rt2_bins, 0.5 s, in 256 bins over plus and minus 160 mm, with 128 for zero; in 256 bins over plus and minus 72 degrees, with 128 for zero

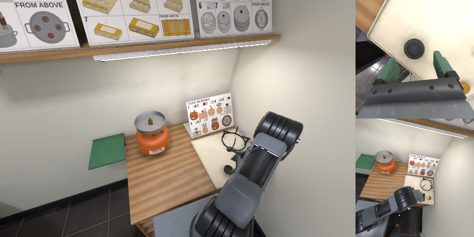R 314 -321 86, 20 27 -94, 81 -59 1, 80. Base. Camera 20 140 842, 72 -23 -66, -31 -95 0

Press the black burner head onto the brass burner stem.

0 128 128 123 128 128 128 39 128 128 128
